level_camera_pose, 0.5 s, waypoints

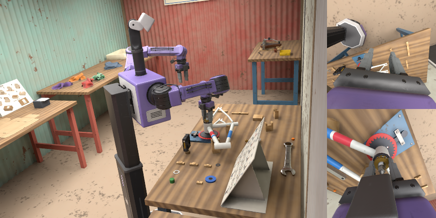R 182 796 1824, 0 100 0, -66 0 75, 40. L 66 616 2161, 0 100 0, 80 0 60, 46. Base. Camera 933, -5 35 93, 99 13 0
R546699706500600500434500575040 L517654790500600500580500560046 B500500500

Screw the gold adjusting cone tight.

R546699706500600500551500586030 B500500499
